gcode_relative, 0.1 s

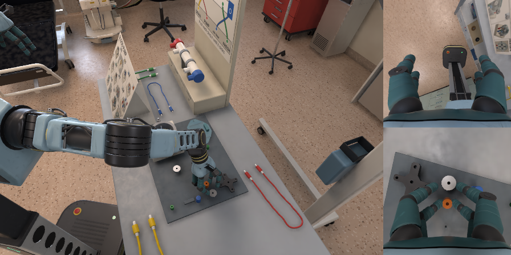R 144 -680 39, -29 -32 -90, -73 68 0, 31, tips 18 -24 131, 19 24 131, -19 15 129, -19 -15 129. L 446 137 356, 0 0 -100, 0 -100 0, 112, tips 19 66 131, 19 -66 131, -19 -66 131, -19 66 131. Base. Camera -233 -677 848, 62 10 -78, 16 -99 0

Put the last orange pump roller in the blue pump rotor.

T1 G91 G1 X4.9 Y5.3 Z10.9 A0.0 B0.0 C3.6 S31.2
